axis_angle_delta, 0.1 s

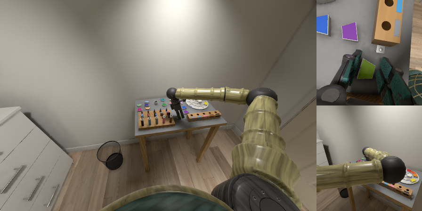R 640 -496 41, -17 -34 -93, -92 40 2, 44. Camera 128 -39 667, 71 -34 -62, -43 -90 0

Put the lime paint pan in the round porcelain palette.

position: 0.0 0.1 -0.7; rotation: -0.24 -0.88 0.40 0.1
